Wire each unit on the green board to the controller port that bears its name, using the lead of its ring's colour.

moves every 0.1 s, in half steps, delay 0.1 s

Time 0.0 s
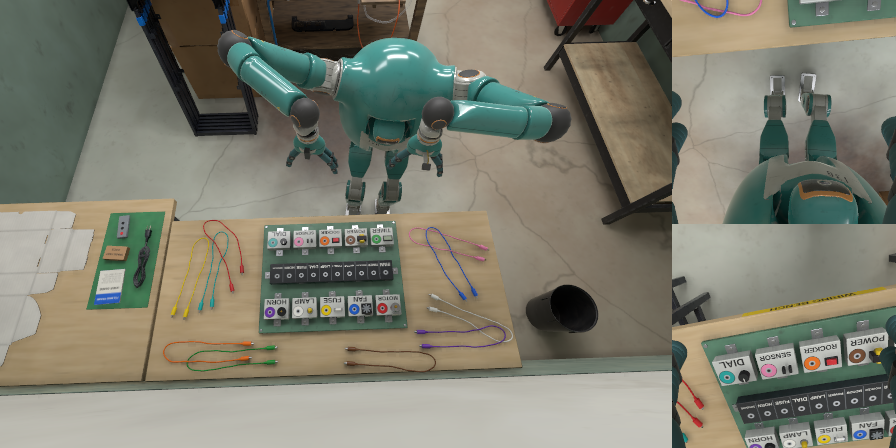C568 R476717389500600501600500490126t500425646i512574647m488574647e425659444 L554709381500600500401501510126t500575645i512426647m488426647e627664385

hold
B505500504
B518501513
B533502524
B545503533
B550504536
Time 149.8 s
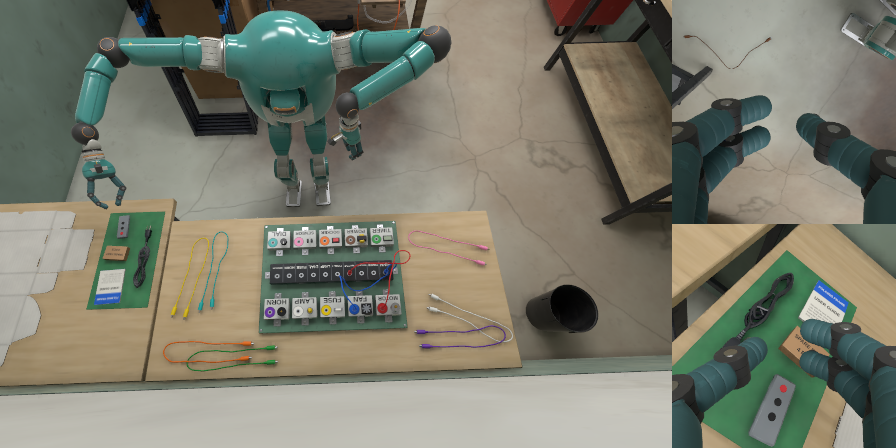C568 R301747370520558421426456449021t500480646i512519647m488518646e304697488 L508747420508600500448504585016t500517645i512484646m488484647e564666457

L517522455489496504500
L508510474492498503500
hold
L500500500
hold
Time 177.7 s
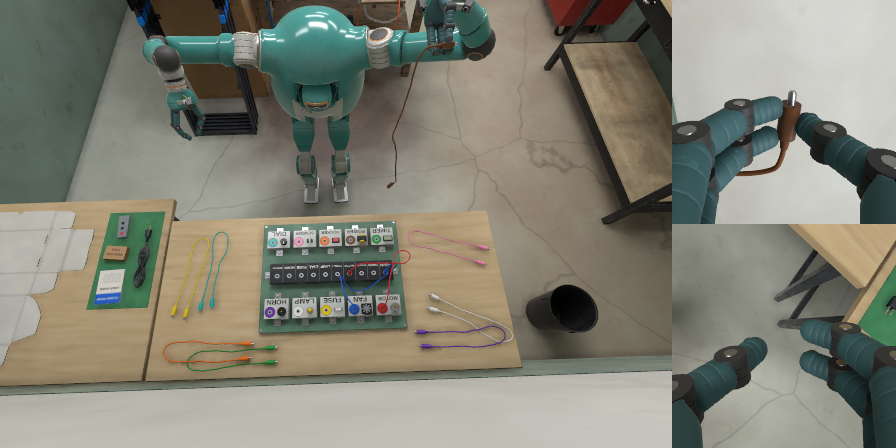C568 R370726427503589455428471437021t500480646i512519647m488518646e333711507 L553621402505500400501400500008t500515646i512492646m488490647e601674469

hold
Lt500485495m500512495
hold
hold
hold
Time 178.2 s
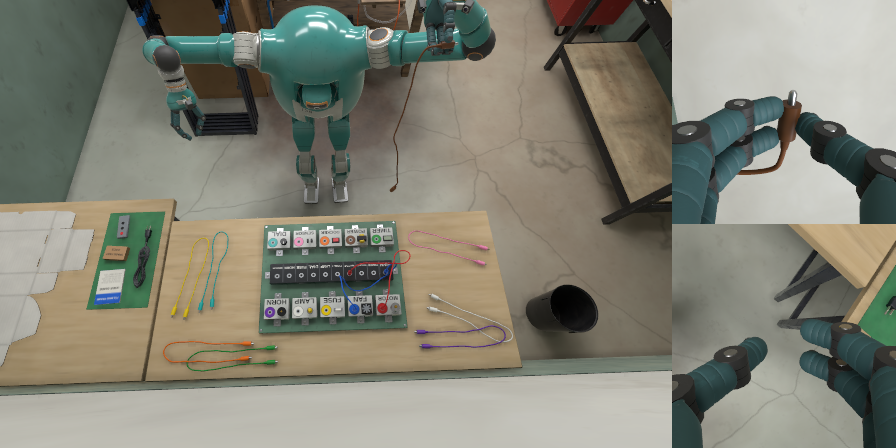C568 R370726427503589455428471437021t500480646i512519647m488518646e333711507 L553621402505500400501400500008t500516646i512492646m488490647e601674469

hold
hold
hold
hold
hold
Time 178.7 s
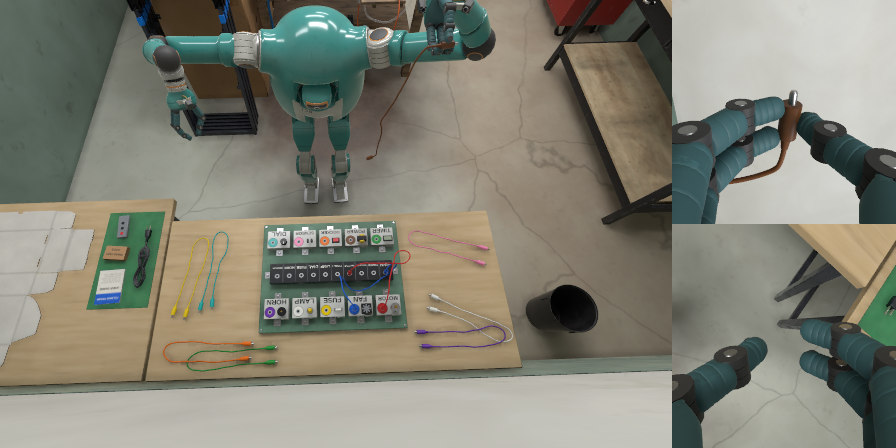C568 R370726427503589455428471437021t500480646i512519647m488518646e333711507 L553621402505500400501400500008t500516647i512492645m488490647e601674469

hold
hold
hold
hold
hold
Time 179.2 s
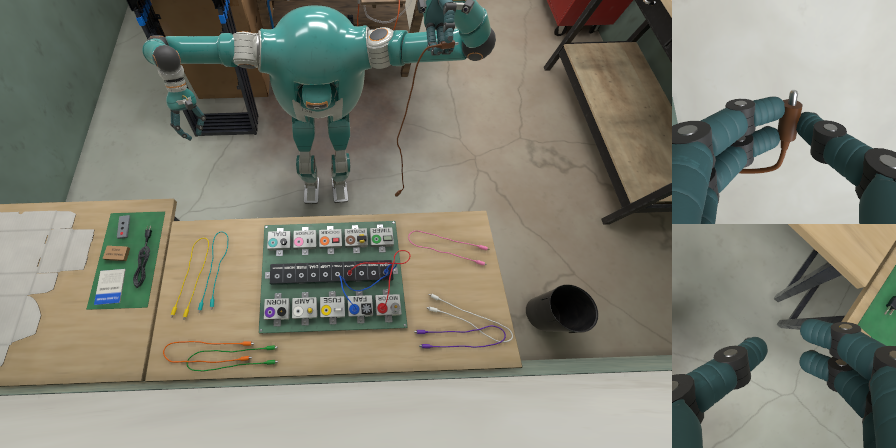C568 R370726427503589455428471437021t500480646i512519647m488518646e333711507 L553621402505500400501400500008t500516647i512492645m488490647e601674469

Lt500484493i500514493m500511495
hold
hold
hold
hold
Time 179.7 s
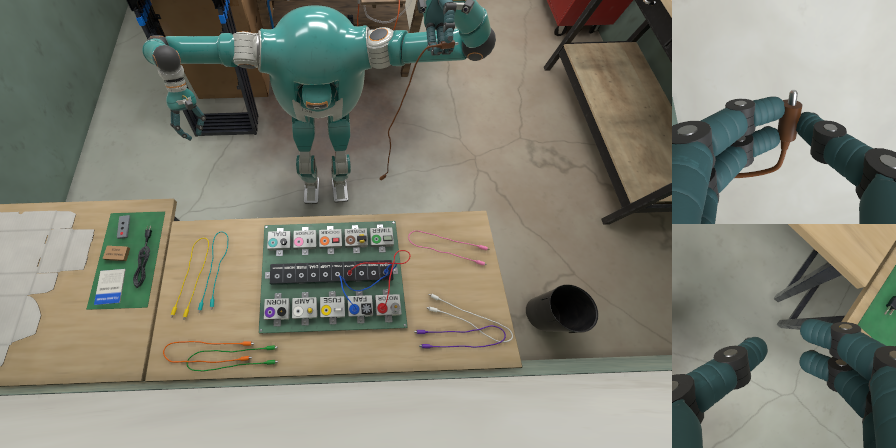C568 R370726427503589455428471437021t500480646i512519647m488518646e333711507 L553621402505500400501400500008t500516647i512492645m488490647e601674469

hold
hold
hold
B503503500
B510509500
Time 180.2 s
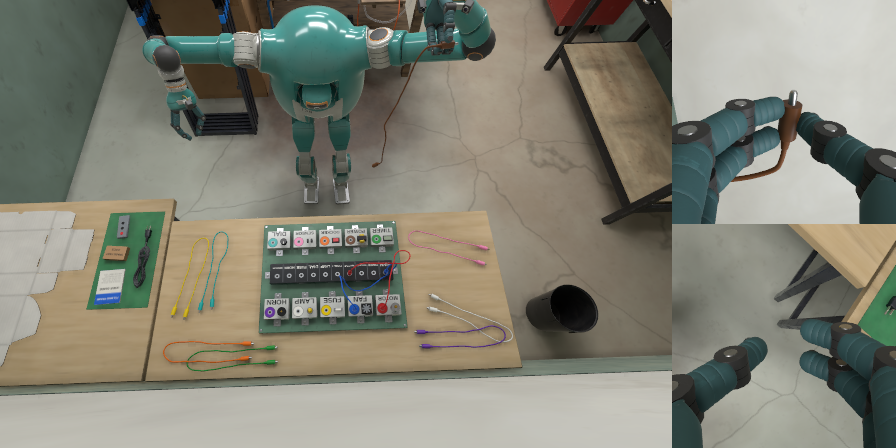C568 R370726427503589455428471437021t500480646i512519647m488518646e333711507 L553621402505500400501400500008t500516647i512492645m488490647e601674469

B519516500
L508504491500500500500 B527522500
B533527500
R501500497 B536531500
B538533500
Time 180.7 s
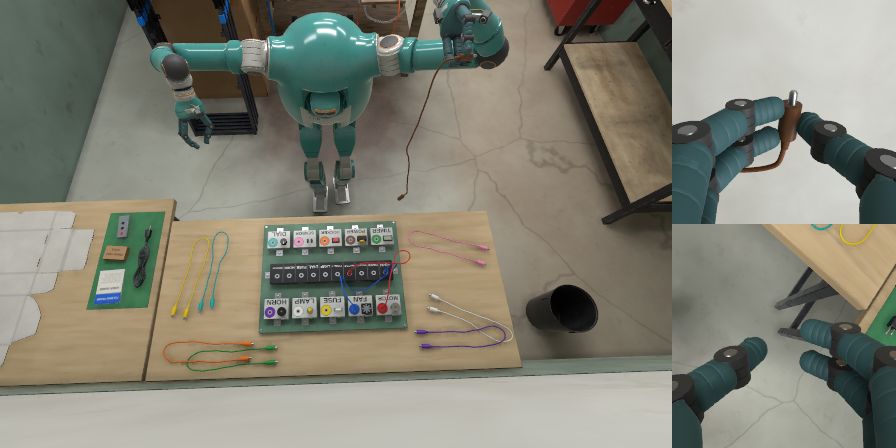C568 R380726416503589455428471437021t500480646i512519647m488518646e343711496 L562621391505500400500400500008t500516647i512492645m488490647e611674458

B538533500
B536530500
B531526500
B525521500
B518515500
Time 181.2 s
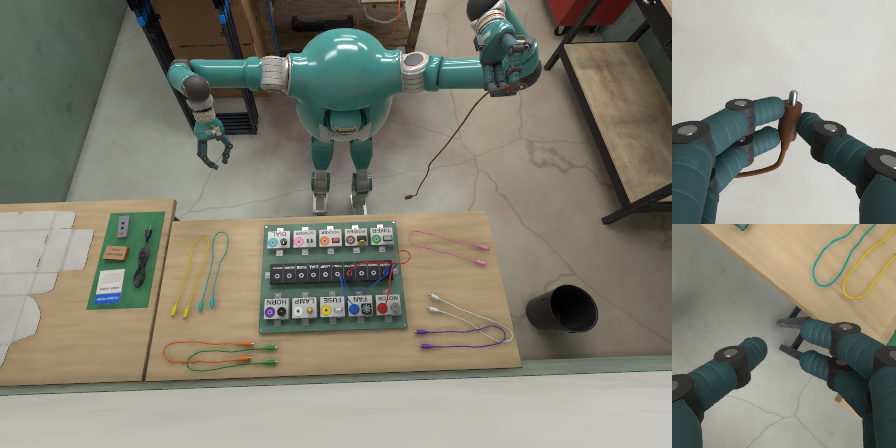C568 R399726396502590456428471437021t500480646i512519647m488518646e361711477 L581621371505500400500400500008t500516647i512492645m488490647e629674439

B510509500
hold
B500500500
Lt500483493i500513494m500510496 B501500500
B503502500
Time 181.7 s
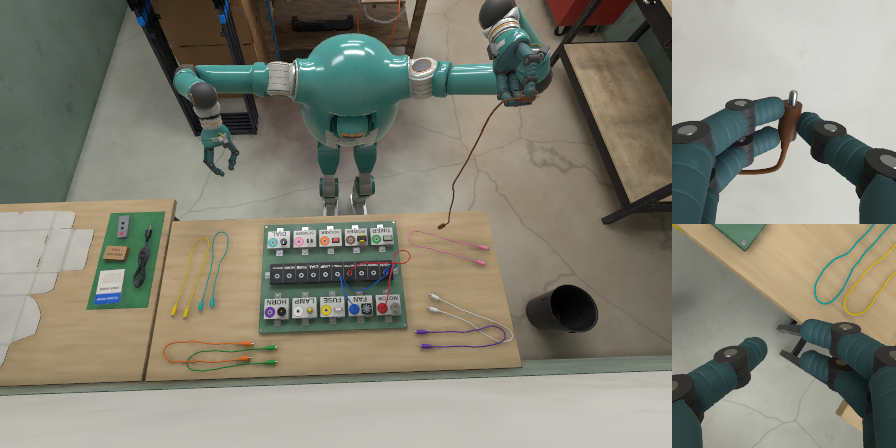C568 R403726392502589455428471437021t500480646i512519647m488518646e365711472 L585621367505500400500400500008t500516647i512492645m488490647e634674434

B504503500
B504504500
B504504500
B505504500
B506505500
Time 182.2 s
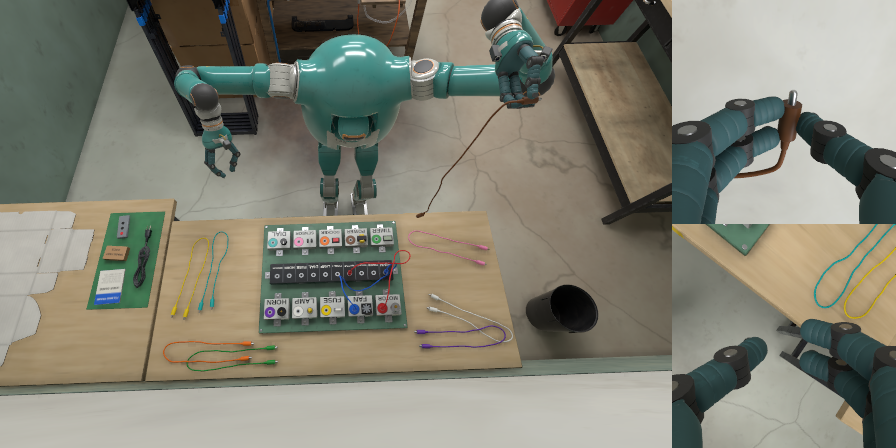C568 R405726390503589455428471437021t500480646i512519647m488518646e367711470 L587621365505500400500400500008t500516647i512492646m488490647e636674432

B506505500
B507506500
B507506500
B507506500
B508506500
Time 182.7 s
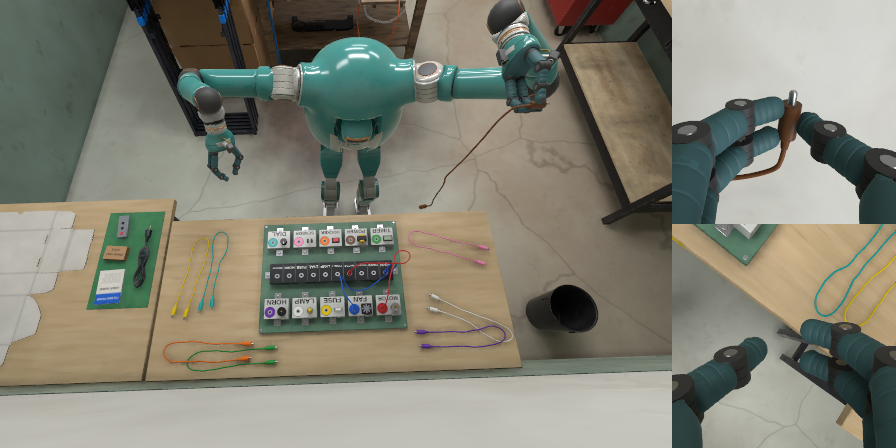C568 R408726387503589455428471437021t500480646i512519647m488518646e370711467 L590621362505500400500400500008t500516647i512492646m488490647e639674429

B508507500
B508507500
B508507500
B508507500
B508507500
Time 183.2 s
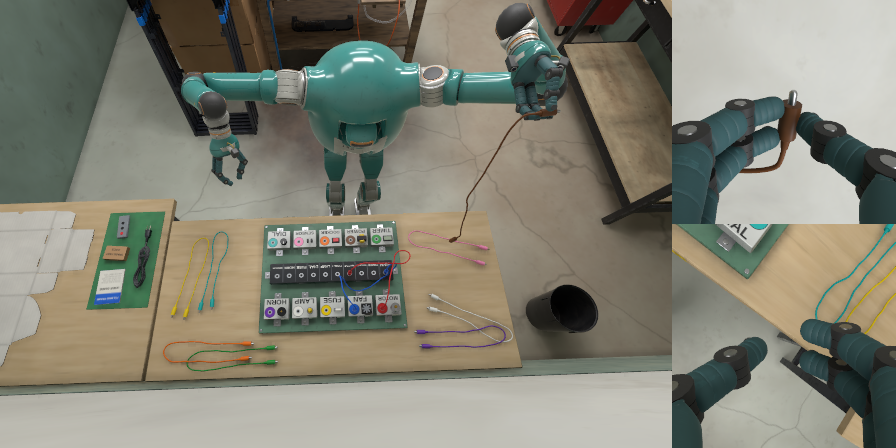C568 R411726383503589455428471437021t500480646i512519647m488518646e374711463 L594621358505500400500400500008t500516647i512492646m488490647e643674425

B508506500
B507506500
B507506500
B507506500
B506505500
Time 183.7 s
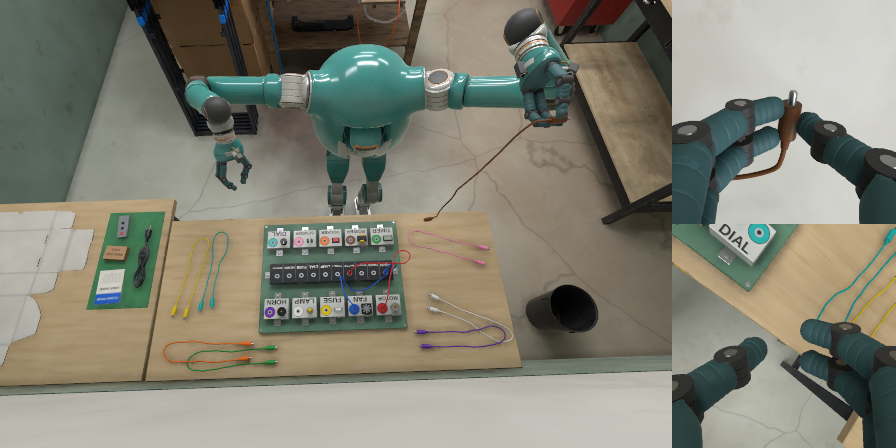C568 R415726379503589455428471437021t500480646i512519647m488518646e378711459 L597621354505500400500400500008t500516647i512492646m488490647e647674421

B506505500
B505505500
B504504500
B504503500
B503502500
